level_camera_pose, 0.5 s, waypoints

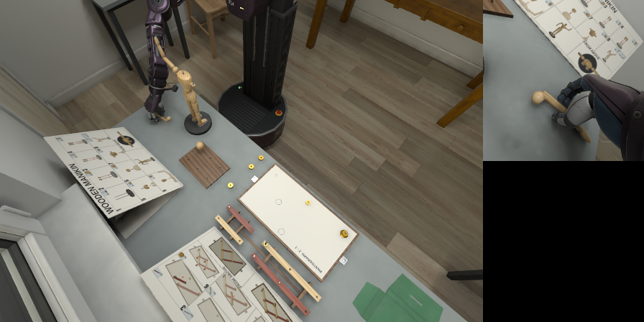R -392 874 683, 2 100 -2, -54 0 -84, 24, tips 13 21 104, 19 57 106, 5 57 105, -8 34 55, -17 32 50. Base. Camera 1606, -2 89 46, 100 2 0
R402718421502600498446500416024t500500500i500500500m500500500r500500500l500500500 B500500500

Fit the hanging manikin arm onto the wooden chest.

R402719421502600498446500416000t500507500i500489500m500492501
